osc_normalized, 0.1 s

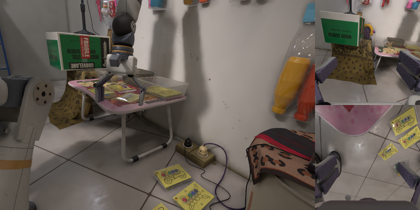R 213 -335 317, -17 2 -98, -1 -100 -1, 120. L 410 413 439, 78 -62 -7, -62 -78 11, 120. Camera -281 -478 495, 94 5 -33, 7 -100 6

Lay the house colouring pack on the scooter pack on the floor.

[0.027, 0.012, 0.014, 0.027, 0.001, -0.030, -0.33, 0.000, 0.000, 0.000, 0.000, 0.000, 0.000, -1.00]
